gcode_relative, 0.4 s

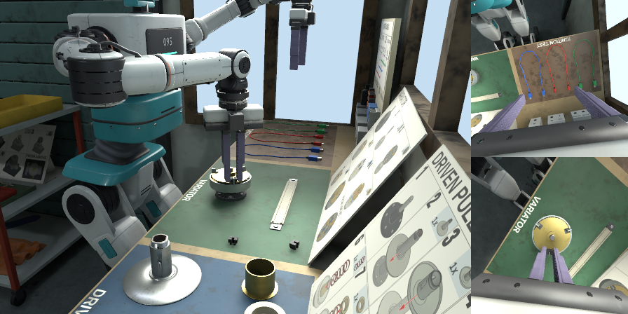R 407 -185 870, 0 0 -100, 86 50 0, 17. L 460 300 1081, 0 0 -100, 0 100 0, 128. Base. Camera 680 -951 1217, -31 89 -35, 94 33 0

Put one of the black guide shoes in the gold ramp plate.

T1 G91 G1 X0.0 Y0.0 Z0.0 A0.0 B0.0 C0.0 S29.3
